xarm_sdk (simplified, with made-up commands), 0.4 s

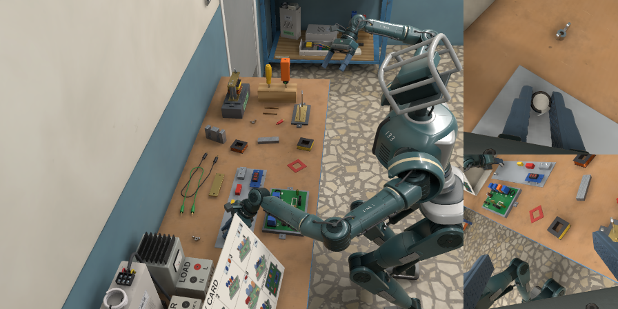R 331 -383 301, 42 67 -62, 62 -71 -34, 110. L 675 330 35, 62 22 -75, 34 -94 0, 20. Base. Camera 301 1310 1357, 22 -71 -67, -97 -20 -11
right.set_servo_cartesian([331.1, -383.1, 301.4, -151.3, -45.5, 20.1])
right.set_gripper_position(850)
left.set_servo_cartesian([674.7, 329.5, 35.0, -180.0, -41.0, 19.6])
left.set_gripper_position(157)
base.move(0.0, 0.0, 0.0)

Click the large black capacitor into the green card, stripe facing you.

right.set_servo_cartesian([331.0, -383.1, 301.4, -151.2, -45.5, 20.1])
left.set_servo_cartesian([656.4, 301.8, 69.9, -180.1, -41.1, 12.5])
left.set_gripper_position(0)
base.move(0.2, 0.0, 0.0)
